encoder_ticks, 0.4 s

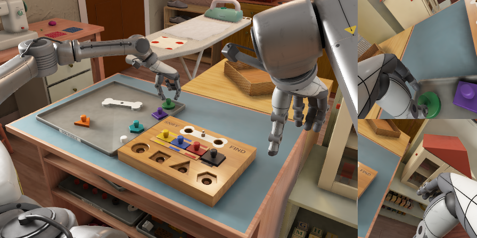R joints 90 92 -54 108 -87 85 -140, 528 -321 292, 0 0 -100, 100 0 0, 104, tips 9 -10 133, 25 112 135, 7 113 135, -11 113 131. L joints 79 57 -70 68 109 -53 -25, 810 300 51, 3 -4 -100, -68 73 -5, 18, tips 15 -27 134, 16 -75 135, 7 -47 80, -11 -44 71. Torso joints 542. Camera 33 -536 611, 61 61 -50, 71 -70 1
3072,3097,1438,3276,1055,3017,455,104,9,-10,133,25,112,135,7,113,135,-11,113,131,2941,2699,1247,2823,3285,1447,1759,18,15,-27,134,16,-75,135,7,-47,80,-11,-44,71,542

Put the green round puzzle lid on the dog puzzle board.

3072,3097,1438,3276,1054,3017,455,104,9,-10,133,25,112,135,7,113,135,-11,113,131,2924,2694,1247,2826,3277,1462,1757,11,15,-31,134,16,-71,135,7,-47,80,-11,-44,71,542
